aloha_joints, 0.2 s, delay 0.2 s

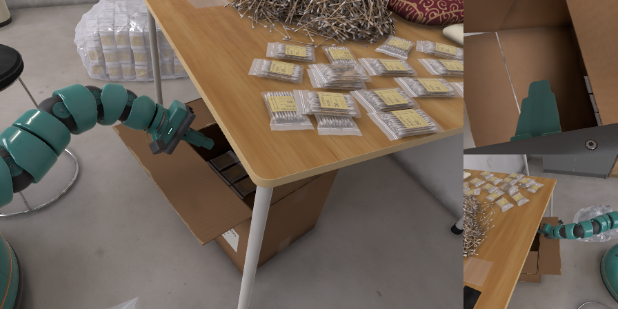R joints 11 1 23 27 -2 -25 -41, 559 -557 376, 43 -71 -56, -46 36 -81, 0. Torso joints 265. Camera 23 -804 900, 69 24 -69, 38 -92 6
[0.189, 0.010, 0.395, 0.464, -0.028, -0.429, -0.710, 0.00, 0.265]

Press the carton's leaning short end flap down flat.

[-0.009, 0.057, 0.366, 0.434, 0.037, -0.478, -0.862, 0.00, 0.265]
